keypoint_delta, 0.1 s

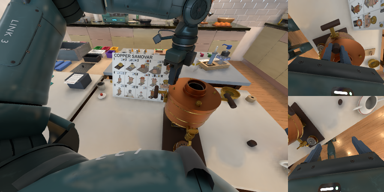R 409 224 79, -1 100 0, 87 0 -49, 98. L 116 221 316, -1 100 1, 68 0 73, 25. Base. Head 22 45. Camera 506, 0 70 71, 100 0 0

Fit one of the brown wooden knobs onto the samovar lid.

R500500500 L511510499492501490511501506 B500500500
